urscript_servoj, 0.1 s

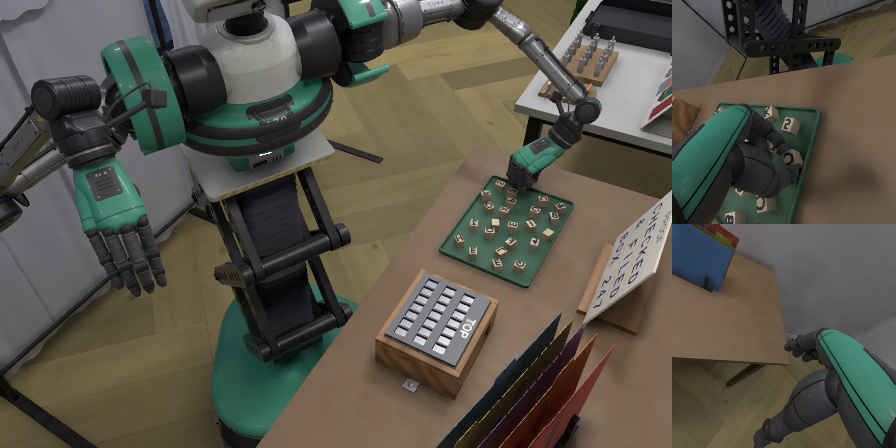R joints 23 71 24 139 80 -105 41, 352 -301 365, 0 0 -100, 100 0 0, 96, tips 15 -12 123, 21 106 124, 4 106 125, -13 107 122, -28 104 102. L joints 99 97 -125 81 124 -83 -136, 240 532 26, 1 0 -100, 32 95 0, 5, tips 15 -32 124, 16 -62 125, 6 -43 72, -10 -40 63, -21 -39 56. Torso joints 269. Base. Camera 983 -316 954, -64 31 -70, 48 88 -5
servoj([0.4052, 1.2421, 0.4165, 2.4283, 1.4026, -1.8396, 0.7134]) # right
rq_move(0) # right
set_thumb([0.015, -0.012, 0.123]) # right
set_index([0.021, 0.106, 0.124]) # right
set_middle([0.004, 0.106, 0.125]) # right
set_ring([-0.013, 0.107, 0.122]) # right
set_little([-0.028, 0.104, 0.102]) # right
servoj([1.7212, 1.6972, -2.1775, 1.4166, 2.1712, -1.4482, -2.3779]) # left
rq_move(241) # left
set_thumb([0.015, -0.032, 0.124]) # left
set_index([0.016, -0.062, 0.125]) # left
set_middle([0.006, -0.043, 0.072]) # left
set_ring([-0.010, -0.040, 0.063]) # left
set_little([-0.021, -0.039, 0.056]) # left
set_torso([0.269])
set_base([0.000, 0.000, 0.0000])

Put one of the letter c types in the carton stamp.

servoj([0.4059, 1.2430, 0.4160, 2.4282, 1.4031, -1.8393, 0.7140]) # right
servoj([1.7208, 1.6968, -2.1788, 1.4160, 2.1721, -1.4472, -2.3792]) # left
rq_move(255) # left
set_thumb([0.017, -0.045, 0.120]) # left
set_index([0.017, -0.050, 0.121]) # left
set_middle([0.006, -0.043, 0.069]) # left
set_ring([-0.010, -0.040, 0.061]) # left
set_little([-0.020, -0.040, 0.055]) # left
set_base([0.000, 0.000, 0.0001])
